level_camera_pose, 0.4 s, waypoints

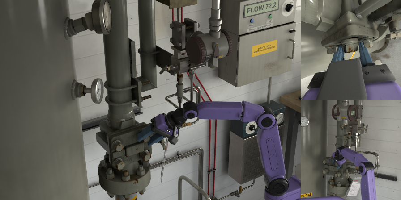R -47 972 1581, -74 64 19, 66 64 39, 43. Camera 2285, -1 46 89, 100 3 0
R488743645426564519566564539043

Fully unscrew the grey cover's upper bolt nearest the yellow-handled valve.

R488743645409541507541588525043
